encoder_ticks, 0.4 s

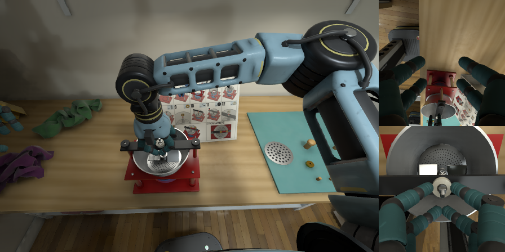R joints 110 12 -97 102 -72 84 5, 374 36 1047, 1 -1 -100, -13 -99 1, 22, tips 19 -19 131, 19 19 131, -19 7 127, -19 -7 127. L joints 114 82 -90 101 -72 108 24, 406 393 1126, 0 -18 -98, 100 0 0, 45, tips 18 30 131, 19 -31 131, -19 -30 131, -19 30 131. Torso joints 713. Base. Camera 130 -11 1410, 64 -11 -76, -16 -99 0
3304,2185,942,3206,1230,3002,2103,22,19,-19,131,19,19,131,-19,7,127,-19,-7,127,3341,2982,1020,3201,1230,3275,2321,45,18,30,131,19,-31,131,-19,-30,131,-19,30,131,713,0,0,2048

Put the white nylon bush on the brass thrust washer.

3304,2185,942,3206,1230,3002,2103,34,19,-26,131,19,27,131,-19,17,129,-19,-18,129,3341,2982,1020,3201,1230,3275,2321,45,19,31,131,19,-31,131,-19,-30,131,-19,31,131,713,0,0,2048
